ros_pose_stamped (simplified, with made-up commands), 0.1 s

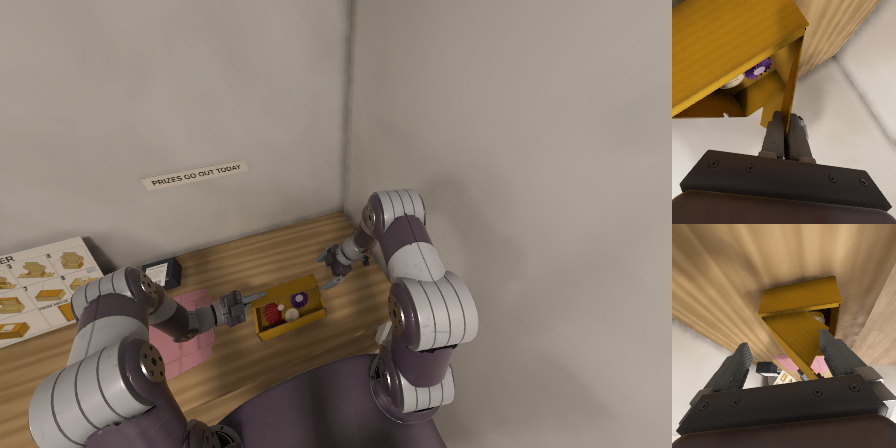R 448 -140 169, 22 52 -83, -98 10 -19, 94. L 445 81 144, 29 -88 -38, 74 -5 67, 9. Base. Camera 19 -28 859, 66 -25 -71, -35 -94 0
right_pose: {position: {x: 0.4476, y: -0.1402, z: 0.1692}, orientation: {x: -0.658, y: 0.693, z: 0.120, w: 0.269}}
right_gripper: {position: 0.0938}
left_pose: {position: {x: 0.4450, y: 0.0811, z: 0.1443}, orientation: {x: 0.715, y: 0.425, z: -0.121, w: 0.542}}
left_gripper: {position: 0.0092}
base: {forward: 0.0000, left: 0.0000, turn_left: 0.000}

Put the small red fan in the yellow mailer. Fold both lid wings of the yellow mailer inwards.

right_pose: {position: {x: 0.4415, y: -0.1426, z: 0.2224}, orientation: {x: -0.683, y: 0.698, z: 0.085, w: 0.197}}
left_pose: {position: {x: 0.4437, y: 0.0805, z: 0.1436}, orientation: {x: 0.716, y: 0.427, z: -0.122, w: 0.539}}
left_gripper: {position: 0.0000}
base: {forward: -0.0001, left: 0.0001, turn_left: 0.000}
